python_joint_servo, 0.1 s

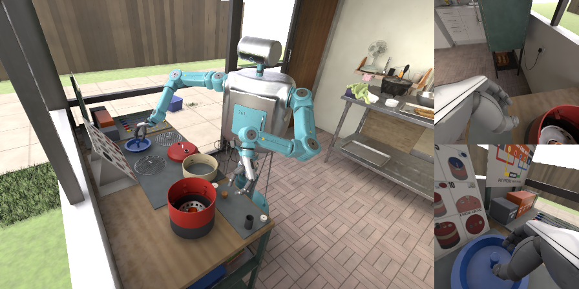R joints 67 87 -102 95 27 -54 153, 393 -644 75, 45 -5 -89, -11 -99 0, 41, tips 15 19 124, 21 75 125, 4 75 125. L joints 67 26 -59 95 32 -102 143, 598 153 222, 46 -40 -79, -20 -92 34, 25, tips 15 -27 124, 21 -67 126, 4 -67 125. Torso joints 348. Base. Camera 1184 386 832, -73 -41 -55, -51 86 5
right.servo_j([1.169, 1.521, -1.772, 1.665, 0.468, -0.947, 2.668])
right.gripper.move(0.041)
right.move_thumb(0.015, 0.019, 0.124)
right.move_index(0.021, 0.075, 0.125)
right.move_middle(0.004, 0.075, 0.125)
left.servo_j([1.176, 0.448, -1.026, 1.657, 0.553, -1.783, 2.488])
left.gripper.move(0.025)
left.move_thumb(0.015, -0.027, 0.124)
left.move_index(0.021, -0.067, 0.126)
left.move_middle(0.004, -0.067, 0.125)
torso.move(0.348)
base.move(0.000, 0.000, 0.000)

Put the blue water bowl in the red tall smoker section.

right.servo_j([1.146, 1.464, -1.779, 1.599, 0.453, -0.924, 2.698])
right.gripper.move(0.042)
right.move_middle(0.004, 0.074, 0.125)
left.gripper.move(0.026)
left.move_thumb(0.015, -0.026, 0.124)
